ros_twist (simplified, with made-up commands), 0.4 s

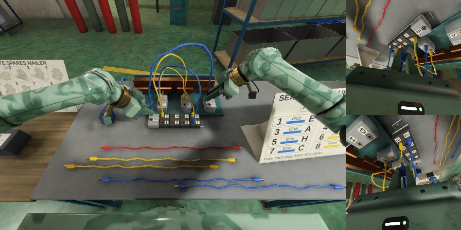R 525 -147 192, 15 57 -81, -97 26 1, 14. L 453 91 183, 29 -50 -81, 86 50 0, 14. Base. Head 0 52. Camera 124 0 573, 62 0 -78, 0 -100 0

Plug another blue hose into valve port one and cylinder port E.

right_twist: {linear: {x: 0.198, y: 0.117, z: -0.080}, angular: {x: 0.00, y: 0.00, z: 0.00}}
right_gripper: {position: 0.000}
left_twist: {linear: {x: 0.080, y: -0.069, z: -0.159}, angular: {x: 0.00, y: 0.00, z: 0.00}}
left_gripper: {position: 0.000}
cmd_vel: {linear: {x: 0.000, y: 0.000}, angular: {z: 0.000}}
head: {pan: 0.00, tilt: 0.00}
